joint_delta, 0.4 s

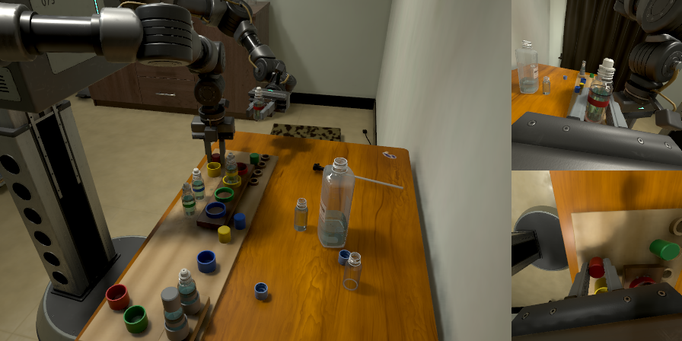R joints 88 -20 -117 83 -64 1 -89, 397 110 29, 0 0 -100, 97 24 0, 26. L joints 65 50 -103 87 10 56 -117, 503 160 159, -8 -100 0, -100 8 0, 29. Torso joints 706. Base. Camera 794 -728 590, -26 79 -55, 95 31 -2

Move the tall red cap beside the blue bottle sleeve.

R577510534556491547404484 L501489500512497478498490 B500500500
